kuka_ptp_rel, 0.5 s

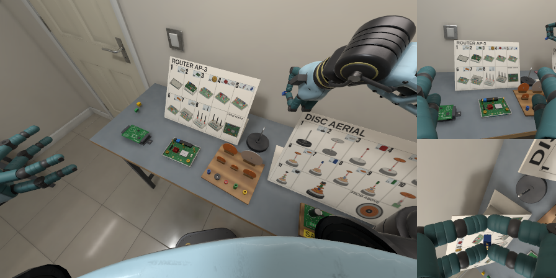R joints 74 83 -52 136 -109 89 61, 454 -310 1171, 59 -11 -80, -78 15 -60, 0, tips 19 -6 109, 19 8 109, -19 9 109, -19 -7 109. L joints -27 16 59 140 -64 77 -134, 339 302 1181, 71 -70 -7, -70 -71 7, 112, tips 19 66 131, 19 -66 131, -19 -66 131, -19 66 131. Torso joints 766. Base. Camera 124 -10 1456, 57 -8 -81, -14 -99 0

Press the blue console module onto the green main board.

R: PTP_REL {A1 -0.25, A2 1.53, A3 0.09, A4 0.25, A5 0.59, A6 -1.23, A7 -0.53}
L: PTP_REL {A1 -0.27, A2 -0.38, A3 0.12, A4 1.08, A5 -0.16, A6 -0.22, A7 0.37}
SET_base({forward 5.8, left 57.7, turn_left 4.73})
